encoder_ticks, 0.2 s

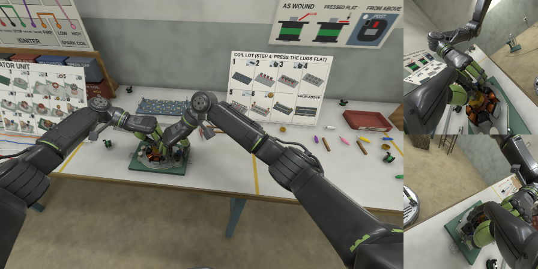R joints 59 8 -54 67 80 -81 -57, 503 42 864, 1 1 -100, -20 98 1, 34, tips 15 22 124, 23 71 125, 6 71 125, -10 40 66, -21 39 59. L joints 66 27 -65 48 128 -83 -92, 541 105 882, -10 -42 -90, 20 88 -43, 0, tips 16 -47 122, 24 -52 126, 6 -49 124, -10 -43 56, -22 -42 51. Torso joints 405. Base. Head -6 46. Camera 104 -7 1375, 69 -7 -72, -10 -100 0
2719,2143,1436,2813,2955,1125,1401,34,15,22,124,23,71,125,6,71,125,-10,40,66,-21,39,59,2796,2351,1304,2592,3503,1102,1000,0,16,-47,122,24,-52,126,6,-49,124,-10,-43,56,-22,-42,51,405,0,0,2048,1984,2569

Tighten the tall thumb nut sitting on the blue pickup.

2778,2070,1420,2642,3023,1013,1140,34,15,22,124,23,71,126,7,71,125,-10,40,66,-21,39,58,2793,2349,1303,2590,3502,1103,998,0,16,-55,119,22,-43,123,5,-44,122,-11,-43,56,-21,-41,52,405,0,0,2048,1984,2570
